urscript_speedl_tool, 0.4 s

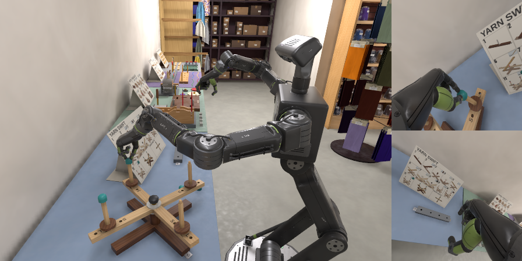R 64 397 1352, -1 100 -1, -97 -1 26, 39, tips 15 10 115, 15 84 115, 6 43 74, -10 41 66, -21 39 60. L -270 536 899, -4 100 0, 100 4 0, 0, tips 15 -37 123, 16 -60 125, 7 -44 71, -10 -40 63, -22 -39 56. Base. Camera 772, 1 42 91, 100 -1 0

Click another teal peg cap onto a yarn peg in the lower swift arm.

speedl(in_tool([0.000, -0.001, 0.000, 0.00, 0.00, 0.00]), a=5) # right
rq_move(151) # right
set_thumb([0.000, 0.000, 0.000]) # right
set_index([0.000, 0.000, 0.000]) # right
set_middle([0.000, 0.000, 0.000]) # right
set_ring([0.000, 0.000, 0.000]) # right
set_little([0.000, 0.000, 0.000]) # right
speedl(in_tool([0.001, 0.000, 0.009, 0.00, 0.00, 0.00]), a=5) # left
rq_move(255) # left
set_thumb([0.000, 0.000, 0.000]) # left
set_index([0.000, 0.000, 0.000]) # left
set_middle([0.000, 0.000, 0.000]) # left
set_ring([0.000, -0.002, 0.001]) # left
set_little([0.000, -0.003, -0.002]) # left
set_base([0.000, 0.000, 0.000])
